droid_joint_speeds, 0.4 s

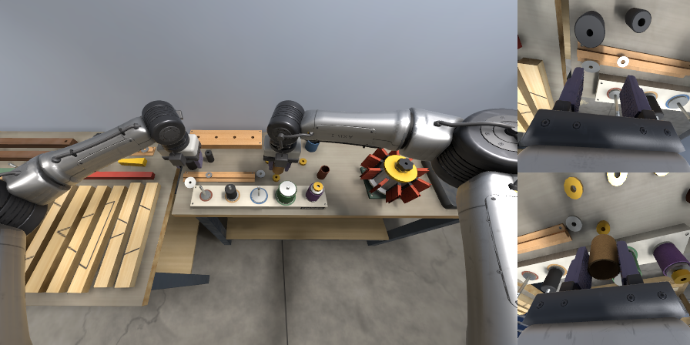R joints 97 23 -106 95 -85 76 -104, 529 -62 962, 0 0 -100, -9 -100 0, 37. L joints 79 44 -81 102 80 -91 57, 537 212 963, 6 0 -100, -1 -100 0, 53. Torso joints 398. Base. Head 0 61. Camera 226 0 1450, 49 0 -87, 0 -100 0

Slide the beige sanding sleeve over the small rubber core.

[0.08, -0.50, 0.16, 0.03, 0.10, 0.11, 0.52, 0.65, -0.04, -0.12, -0.05, -0.55, 0.05, 0.08, -0.42, 0.44, 0.000, 0.000, 0.000, 0.000, 0.00, 0.00]
